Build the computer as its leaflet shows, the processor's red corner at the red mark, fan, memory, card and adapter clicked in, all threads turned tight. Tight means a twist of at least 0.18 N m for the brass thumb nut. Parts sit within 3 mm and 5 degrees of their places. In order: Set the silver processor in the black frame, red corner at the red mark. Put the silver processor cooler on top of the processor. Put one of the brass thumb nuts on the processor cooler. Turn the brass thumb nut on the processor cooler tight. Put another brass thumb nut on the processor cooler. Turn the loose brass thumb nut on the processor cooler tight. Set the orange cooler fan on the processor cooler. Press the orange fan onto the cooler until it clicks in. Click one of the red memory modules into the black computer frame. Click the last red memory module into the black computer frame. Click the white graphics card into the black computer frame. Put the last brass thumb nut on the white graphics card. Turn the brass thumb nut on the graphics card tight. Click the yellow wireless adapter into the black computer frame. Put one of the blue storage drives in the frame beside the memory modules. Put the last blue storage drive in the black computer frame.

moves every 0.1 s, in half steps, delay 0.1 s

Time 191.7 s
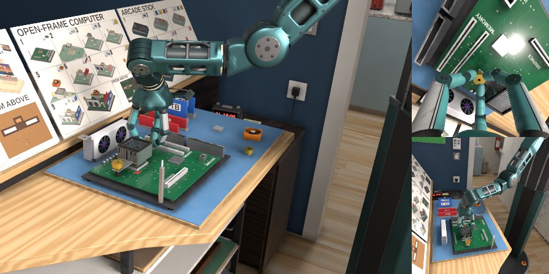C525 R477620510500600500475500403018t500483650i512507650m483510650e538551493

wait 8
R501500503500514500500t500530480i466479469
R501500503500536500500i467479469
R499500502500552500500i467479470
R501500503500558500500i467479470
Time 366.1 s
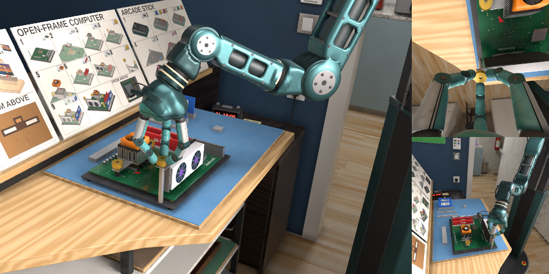C525 R488604461500600500589500545021t500482651i518510652m484509651e565564486

Rt500498501i501501500m498501501
Rt500495503m496502502
Rt500494502i502501500m495503502
Rt500496502
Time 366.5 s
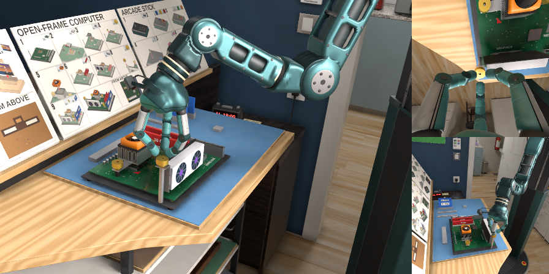C525 R488601461500600500589500545022t500481651i518510652m484509651e565564486

hold
R499492502t500501500i498499500m502499500
R500480504t500505498i493496497m507496497
R499466513500502504500t500501500i500500501m500500501
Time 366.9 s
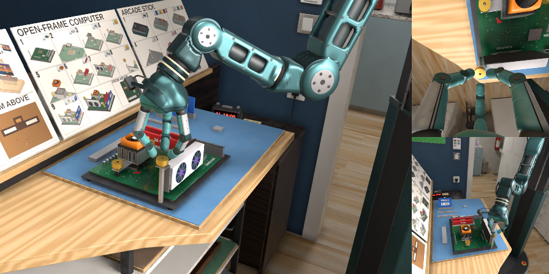C525 R488600461500600500589500545025t500479652i518511652m482510652e564564486

R502452526498502508500t500499501m498501501
R505446549498504512500
R508444573498506517500
R508448589497506521500
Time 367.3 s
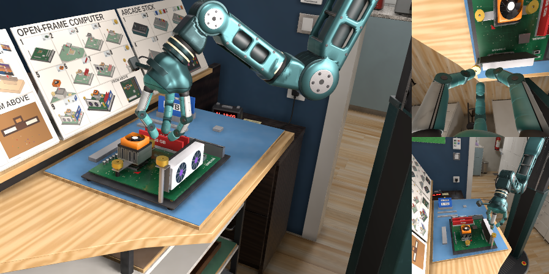C525 R489590468493600498590507543025t500479653i518511653m482510652e567565489

R508456598499506522500
R509464601502508522500
R508470602505508521500
R506474601507508520500
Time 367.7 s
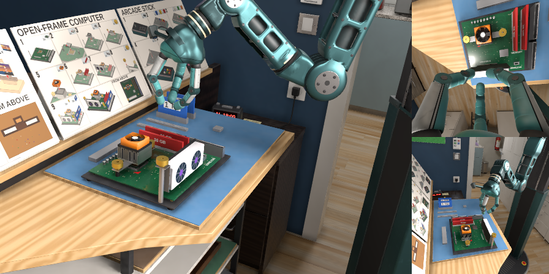C525 R490582486478598498590521539025t500479653i518511653m482511652e573567493

R508478602508510518500
R507480604509510516500
R507484604511510513500
R507486604511510508500
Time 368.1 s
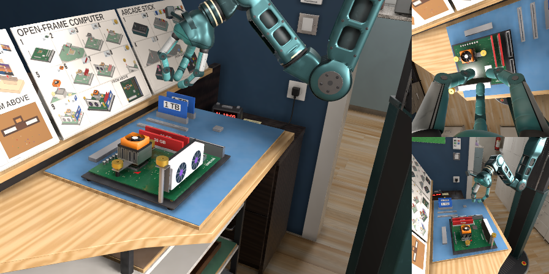C525 R491576509465594505588531535025t500479653i519511653m482511652e578567497

R507488604511512504500
R506490606509512500500
R504492605508510498500
R504492605507510495500
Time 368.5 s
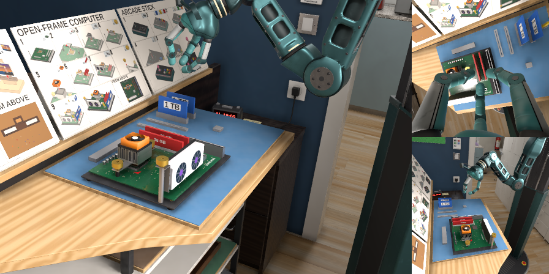C525 R493574531462591514590533530025t500479653i519511653m482511652e576567502

R506494606505510491500
R505496608502510488500
R505500608499510486500
R505500608497510485500
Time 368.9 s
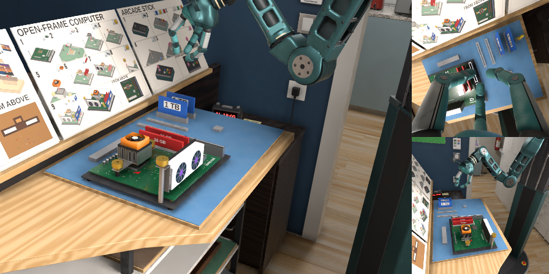C525 R494572554468593520593527525025t500479653i519511653m482511652e568563512

R506502606494510483500
R505502608491510484500
R505506608487510482500
R505508608486508481500
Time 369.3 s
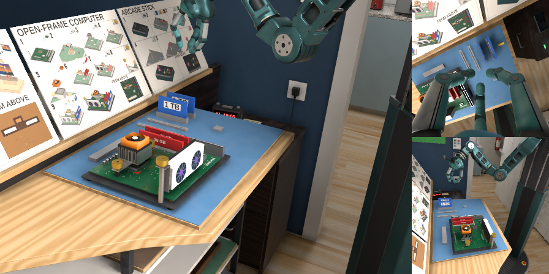C525 R495573577481597516597516517025t500479653i519511653m482511652e560555528

R503512607485508482500
R503516598485508485500
R504520580489506487500
R503520557491504491500
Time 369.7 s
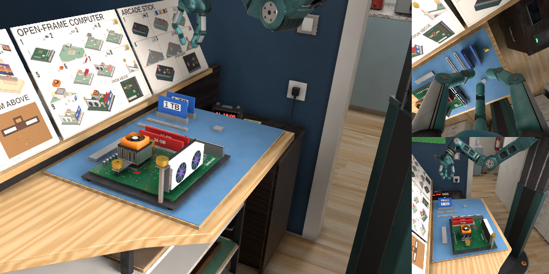C525 R497577601496600504600503509025t500479653i519511653m482511652e552535549

R501520535494502494500
R499516518
R499510506
R499506502
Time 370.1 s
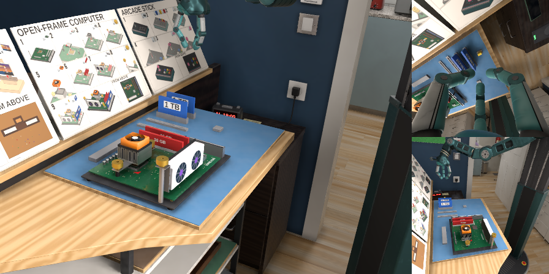C525 R498580608500600499600500508025t500479653i519511653m482511652e551528554

hold
hold
hold
R501502498
R501512498e500510500
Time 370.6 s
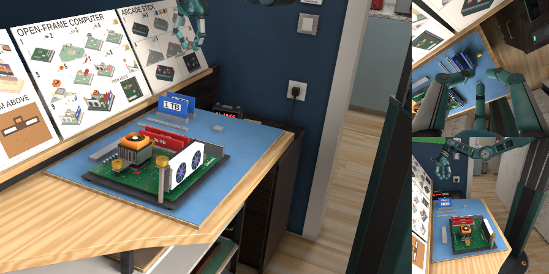C525 R497581608500600500600500508025t500479653i519511653m482511652e551528554

R500526500e499524502
R500538500e499536502
R500548500e500540500
R500546500e500538500
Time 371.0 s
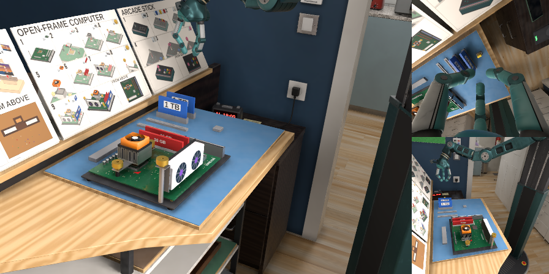C525 R498586608500600500600500508025t500479653i519511653m482511652e551532554

R500542500e499536502
R500536500e499536502
R501536498e500538500
R500536500e500538500
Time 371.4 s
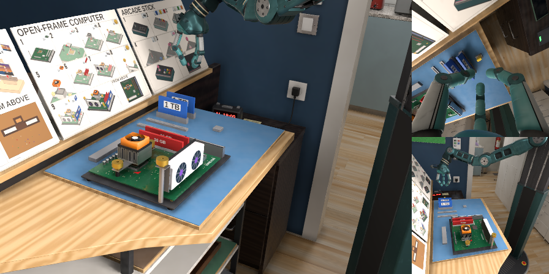C525 R497596608500600500600500508025t500479653i519511653m482511652e551542554

R500536500e499538502
R500538500e499538502
R500536500e500538500
R501536498e500538500
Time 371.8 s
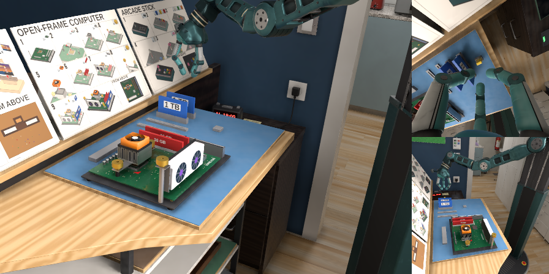C525 R497603608500600500600500508025t500479653i519511653m482511652e551548554

R501536498e500536500
R500534500e499534502
R500536500e497536501
R500536500e499538502
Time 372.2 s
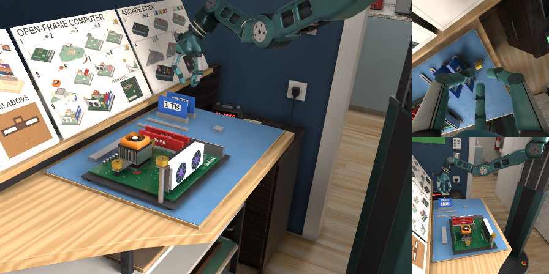C525 R498611608500600500600500508025t500479653i519511653m482511652e551556554

R500534500e500538500
R500524500e497536501
Re497522501
hold
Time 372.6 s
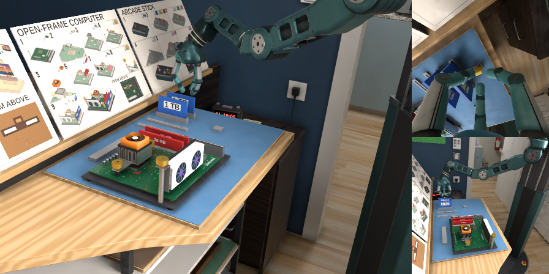C525 R498618608500600500600500508025t500479653i519511653m482511652e551565554

hold
hold
hold
R501512498498502499500
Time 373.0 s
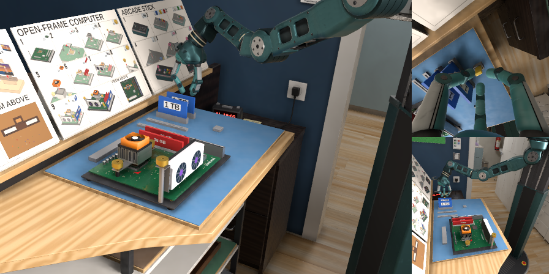C525 R498618608500600500600500508025t500479653i519511653m482511652e551565554

R501524498
R501528498
R501526498
R500522500
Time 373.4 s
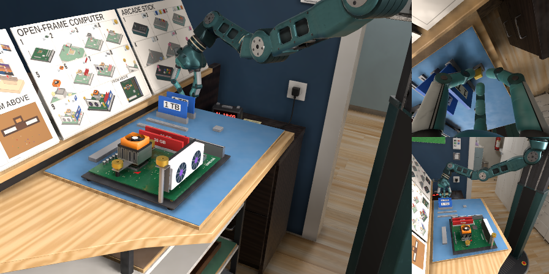C525 R498622608500600499600500507025t500479653i519511653m482511652e551565554

R500516500
R500508500
hold
hold
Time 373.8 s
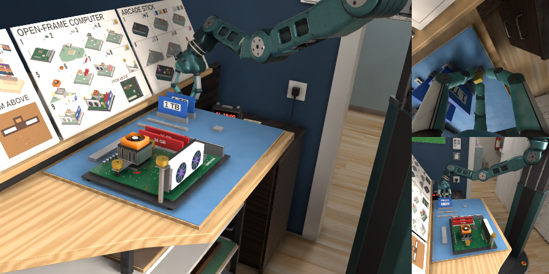C525 R498625608500600499600500507025t500479653i519511653m482511652e551565554

hold
Rt500506500i495497500m504498500
hold
Rt500506500i495497500m504497500
Rt500506500i494497500m505497500
Rt500506500i495497500
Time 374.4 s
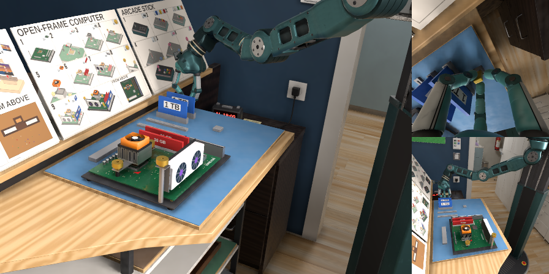C525 R498625608500600499600500507015t500485653i514508653m485508653e551565554

Rt500506500i494497500m505497500
Rt500501499i494497499m500500499
R500502500t500506497i494496496m506496496
Rt500514492i484491489m517490489
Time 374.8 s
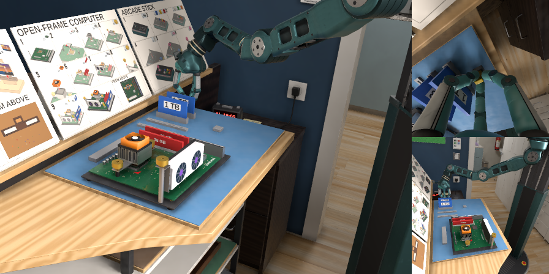C525 R498625608500600499600500507008t500488654i510506654m487507654e551565554

Rt500520488i478487483m525486483
Rt500516491i483490488m520488488
Ri484491489m519489488
hold
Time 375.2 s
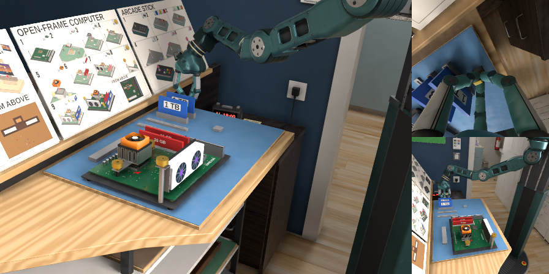C525 R498626608500600499600500507004t500490652i507504651m489507652e551565554

hold
R500494500
R500482500e499488497
R500466500e499474497
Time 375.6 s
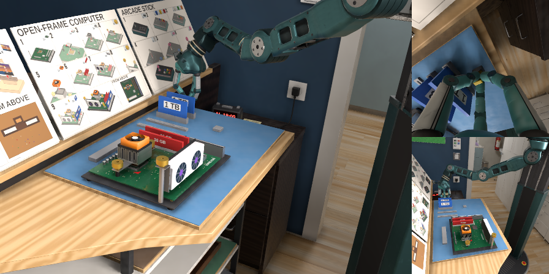C525 R498625608500600499600500507004t500490652i507504652m489507652e551565554

R500452500e499466497
R501458498m519488487e499466497
R501464498t500516491i484491489m519487487e499464497
R500464500i483491489m519487487e499462497
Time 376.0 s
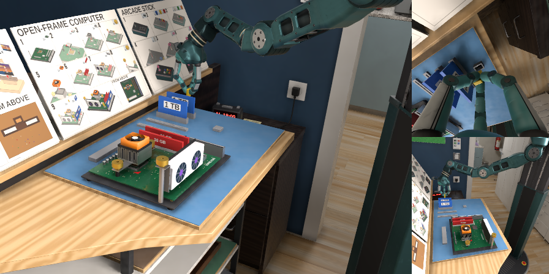C525 R498617608500600500600500507004t500490652i507504652m489507652e551559554

R500464500m520487487e500462500
R500464500t500517490i483490488m520486486e501462498
R500470500i482490488m521486486e499462497
R500482500t499518490i482490487m521486485e498470499
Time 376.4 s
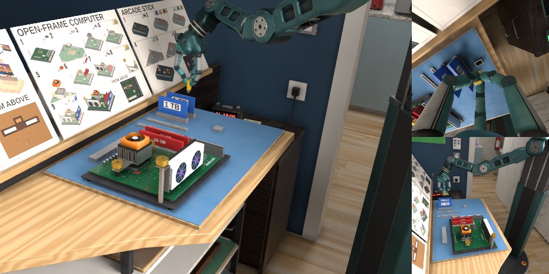C525 R498609608500600499600500507004t500490652i507504652m489507652e551551554

Ri481489487m522485485e499486497
Rt499519489i481489486m522485484
Rt499519489i480489486m522485484
Rt499519488m523484483
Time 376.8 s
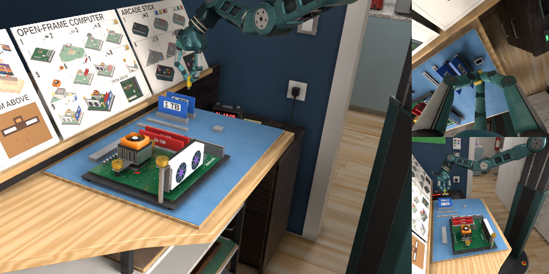C525 R498607608500600499600500507004t500490652i507504651m489506652e551547554

Rt499520488i479488485m523484483
R500492491504500502500t499520488m523484483
R502484480505500503500t499520488m524483482
R505482462510500508500t499521487i478488484m525483481
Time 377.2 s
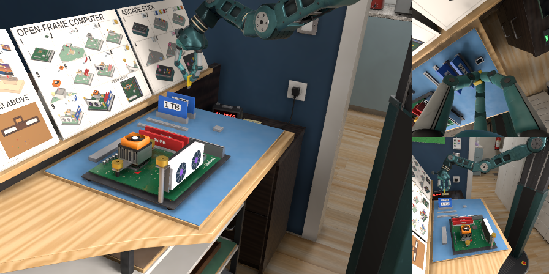C525 R498606607499600501600501507004t500490652i507504651m489506652e551549553

R507480445512500511500t499521487m525483481
R513484423515500515500t499521487m525482481
R514486407517500519500t499521487m525482481
R517490395516500520500t499521487m524482481
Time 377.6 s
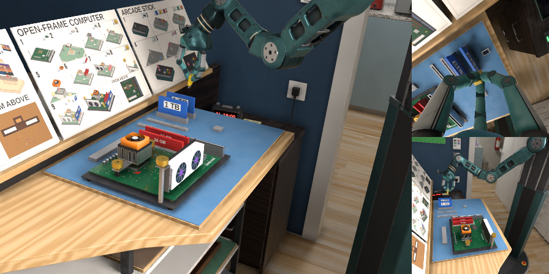C525 R499602594490599511599509507003t500490652i507504651m489506652e557565540

R517494391514500521500t499521487m524482481
R517498391510500519500t499521487m524482481
R515500390505498516500t499521487m524482481
R515502390499498513500t499521487m524482481
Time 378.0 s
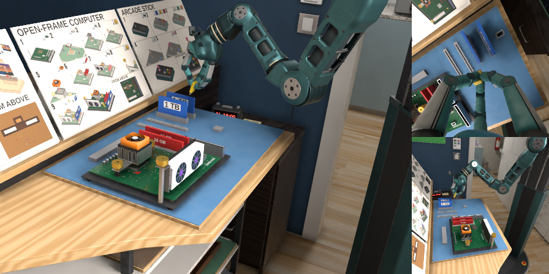C525 R503601572476595521597523509003t500490652i507504651m489506652e569580519

R517504391493498508500t499521487m524482481
R516508392487498502500t499521487m524482481
R513510393484498496500t499521487m524482481
R513514393482498490500t499521487m524481481
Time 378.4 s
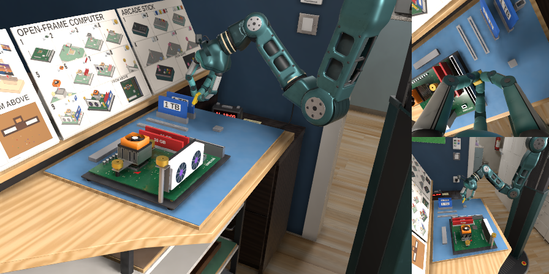C525 R506602548471595515596528509003t500490652i507504651m489506652e579586504

R512516395481498485500t499521487m524481481
R512522395480498478500t499522487m524481481
R511528397482500474500t499522487i479488485m524481481
R512532408486500476500t499522486m524481480
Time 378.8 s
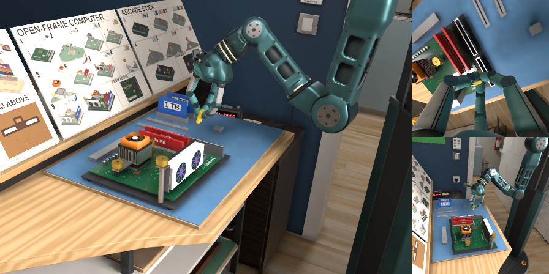C525 R509606525483599503598516507003t500490652i507504651m489506652e584587497

R508534427489500478500t499522487m524481480
R505534450491500484500t499522487m524481480
R503530470494500490500t499522486m524481480
R502522488t499522486m525481480
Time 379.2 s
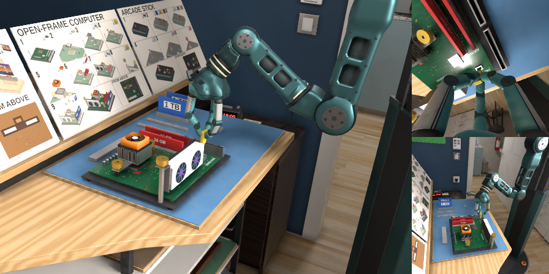C525 R511613511498600496600503506003t500491652i507504651m489506652e584587495

R500512496t499522486m525481480
R501506498t499522486i479489485m525481480
Rt499522486m525481480
R500500500t499522486m525481479
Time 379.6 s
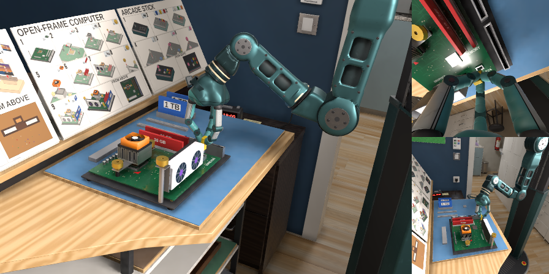C525 R511615510499600495600502506003t500491652i507504651m489506652e585587495

Rt499522486m525480479
Rt499522486m525480479
R499500502499498497500t498522487i480489486m525480480
R497502505496496495500t498522486m525480479
R496502507494496494500t498522486i480489486m525480479
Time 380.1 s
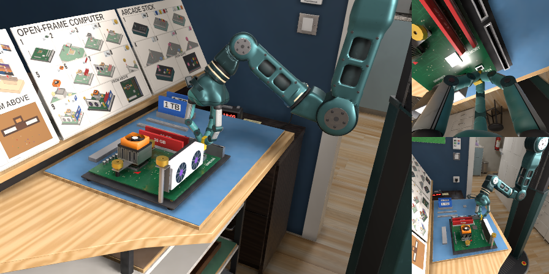C525 R511615510500600494600501507003t500491652i507504651m489506652e585587495

R498504504t498522486i480489486m525480479
R499506502t498522486i480489486m525480479
R503510499t498522486i480489486m525480479
R503514499t498522486i480489486m525480479
